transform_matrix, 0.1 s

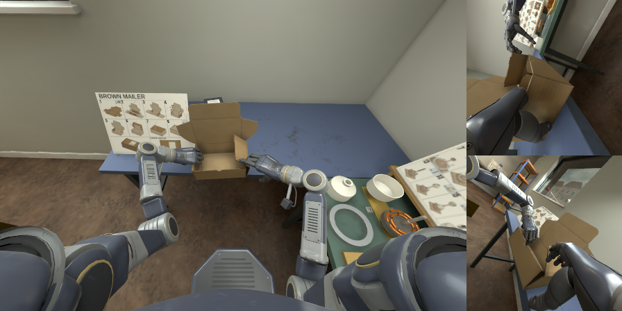R 435 -81 886, 34 37 -87, 47 73 49, 92, tips 15 0 124, 15 120 116, 9 95 129, -13 94 122, -27 92 108. L 548 177 801, 48 -25 -84, 13 97 -21, 4, tips 16 -36 124, 21 -55 124, 3 -54 125, -12 -54 121, -27 -57 108. Base. Head 0 53. Camera 104 0 1433, 61 0 -79, 0 -100 0
right matrix: -0.815 0.473 0.336 0.435 0.575 0.731 0.366 -0.081 -0.072 0.492 -0.868 0.886; gripper: 0.092; thumb: 0.015 0.000 0.124; index: 0.015 0.120 0.116; middle: 0.009 0.095 0.129; ring: -0.013 0.094 0.122; little: -0.027 0.092 0.108
left matrix: -0.869 0.133 0.476 0.548 0.014 0.969 -0.245 0.177 -0.494 -0.206 -0.844 0.801; gripper: 0.004; thumb: 0.016 -0.036 0.124; index: 0.021 -0.055 0.124; middle: 0.003 -0.054 0.125; ring: -0.012 -0.054 0.121; little: -0.027 -0.057 0.108
base: 0.000 0.000 0.000
head: 0.001 0.918

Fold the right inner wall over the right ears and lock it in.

right matrix: -0.796 0.520 0.310 0.434 0.605 0.696 0.386 -0.114 -0.015 0.495 -0.869 0.883; gripper: 0.082; thumb: 0.015 -0.001 0.124; index: 0.020 0.099 0.124; middle: 0.005 0.094 0.126; ring: -0.013 0.095 0.121; little: -0.028 0.095 0.106
left matrix: -0.855 0.141 0.499 0.545 0.017 0.969 -0.245 0.175 -0.518 -0.201 -0.832 0.785; gripper: 0.000; thumb: 0.020 -0.068 0.107; index: 0.020 -0.045 0.119; middle: 0.004 -0.044 0.121; ring: -0.011 -0.051 0.120; little: -0.028 -0.056 0.109
